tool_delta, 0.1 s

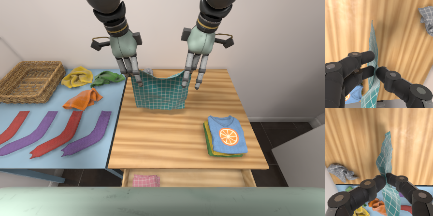R 98 308 407, -14 98 14, -4 14 -99, 0, tips 0 1 139, 23 90 139, 0 15 148, -23 89 139. L -100 316 401, 13 98 13, -1 -13 99, 0, tips 0 5 142, 23 -15 147, 0 -13 146, -23 -66 147. Base. Head 0 54. Camera 1446, 0 82 58, 100 0 0

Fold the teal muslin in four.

R500500500t500501499i500500500m500495498r500500500 L500500500500500500501t500495498i500500500m500506498r500501500 B500500500 E500500
